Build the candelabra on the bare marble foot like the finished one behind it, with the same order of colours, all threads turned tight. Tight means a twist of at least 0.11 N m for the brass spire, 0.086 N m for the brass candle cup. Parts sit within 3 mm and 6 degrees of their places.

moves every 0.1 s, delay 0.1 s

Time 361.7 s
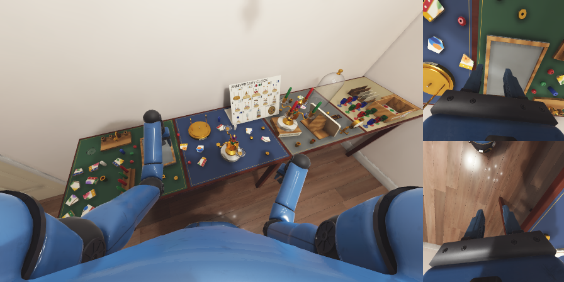C555 R597703323500600500425500566041e556654255 L422679367500600498404500473047e434641292 E499554

L443512487
L443512488501501500500
L443512488502501500500
L443512488503500500500
L443511486504497501500
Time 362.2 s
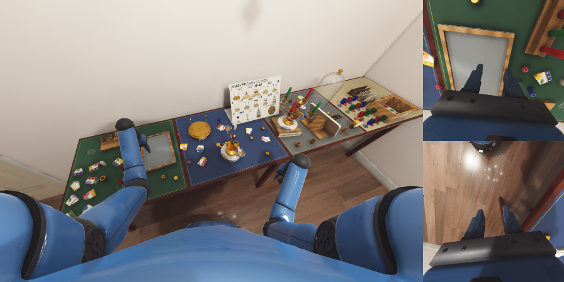C555 R597703323500600500425500566041e556654255 L390686360502600499403502474047e421640289 E499554

L443511483503493502500
L445510479501486502500
L447509474500479501500
L448508470500473501500
L450508468499470501500
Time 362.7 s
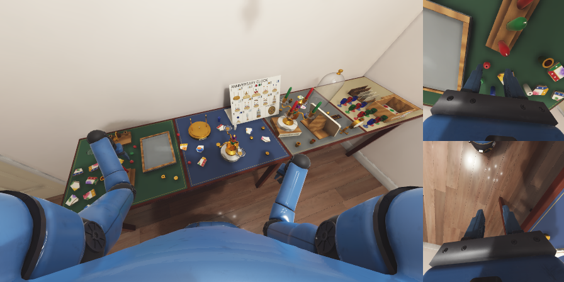C555 R597703323500600500425500566041e556654255 L359691348500600502417501445047e409638285 E499554

L453510464499473500500
L457512463499479500500
L464511467499484500500
L473508473500488500500
L485504485500494500500
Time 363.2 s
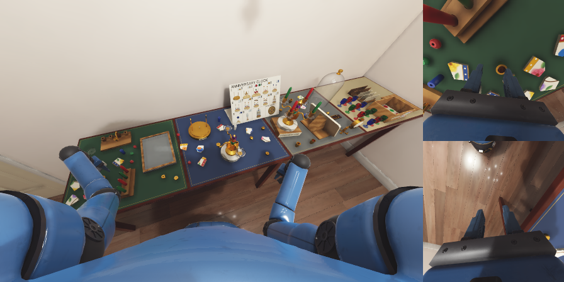C555 R597703323500600500425500566041e556654255 L337697330501600500444501417047e399636279 E499554

hold
hold
L501500500500500501500
hold
hold
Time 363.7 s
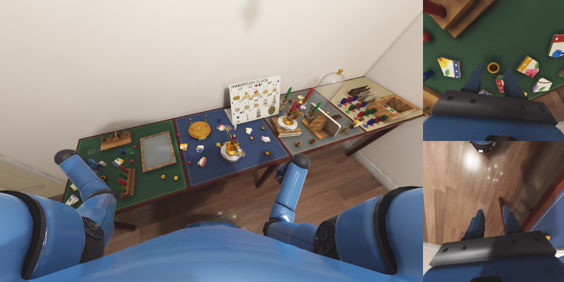C555 R597703323500600500425500566041e556654255 L336698328500600500445500416047e398636279 E499554

L500504500
L500510500
L500513501
L500514501
L500514500
